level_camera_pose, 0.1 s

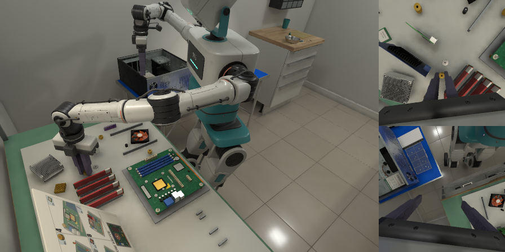R -206 504 1094, -1 100 0, 13 0 -99, 128. L -338 671 536, 0 100 0, 99 0 -15, 16. Base. Camera 703, 4 63 78, 100 -7 0
R449626524499600500513500401128 L416668384500600500599500485016 B500500500

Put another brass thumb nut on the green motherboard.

R448627522499600500515500401128 L416667384500600500599500486000
